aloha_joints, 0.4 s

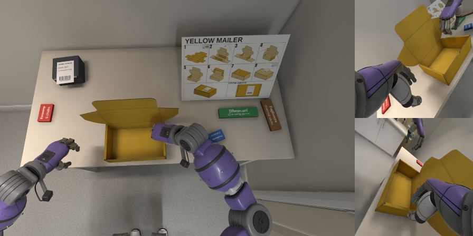R joints 90 47 -54 97 84 -69 -36, 558 -147 925, 17 -5 -99, 28 96 0, 24, tips 14 27 124, 21 66 126, 4 66 126, -13 67 122. L joints 59 46 -18 131 48 -90 25, 482 186 951, 8 -2 -100, -93 34 -9, 40, tips 15 -19 124, 21 -74 125, 4 -74 125, -12 -75 122. Torso joints 390. Base. Camera 369 -189 1721, 32 -1 -95, 0 -100 1
[1.029, 0.808, -0.320, 2.282, 0.846, -1.563, 0.440, 0.42, 0.015, -0.019, 0.124, 0.021, -0.074, 0.125, 0.004, -0.074, 0.125, -0.012, -0.075, 0.122, 1.566, 0.825, -0.936, 1.697, 1.472, -1.208, -0.636, 0.25, 0.014, 0.027, 0.124, 0.021, 0.066, 0.126, 0.004, 0.066, 0.126, -0.013, 0.067, 0.122, 0.390, 0.000, 0.000, 0.000]

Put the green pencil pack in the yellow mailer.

[1.031, 0.808, -0.321, 2.282, 0.846, -1.564, 0.440, 0.41, 0.015, -0.020, 0.124, 0.021, -0.074, 0.125, 0.004, -0.074, 0.125, -0.012, -0.075, 0.122, 1.554, 0.864, -0.920, 1.697, 1.455, -1.193, -0.578, 0.38, 0.015, 0.019, 0.125, 0.021, 0.075, 0.126, 0.004, 0.075, 0.126, -0.013, 0.075, 0.122, 0.390, 0.000, 0.000, 0.000]
